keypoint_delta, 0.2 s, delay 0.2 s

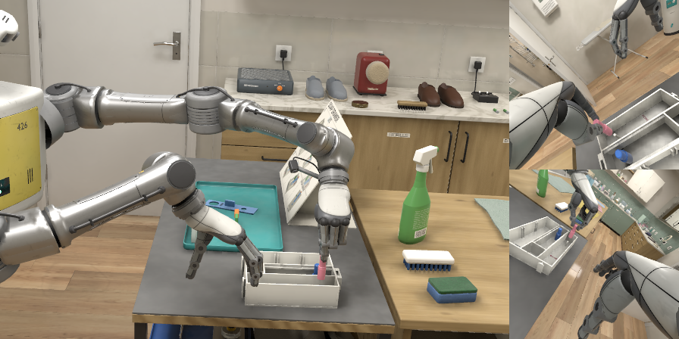R -24 626 1168, 2 100 0, 100 -2 -4, 104, tips 9 -10 133, 25 112 135, 7 113 135, -11 113 131. L 188 639 1304, 0 100 -5, -3 5 100, 0, tips 17 -38 133, 18 -61 135, 7 -49 68, -11 -47 60. Base. Camera 760, 2 33 94, 100 -6 0

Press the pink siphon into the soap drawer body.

R500500500500500500500500500t500500500i500500500r500500500 L498506502501500493501501502t505461478i508540476m500500500r500500500 B500500500
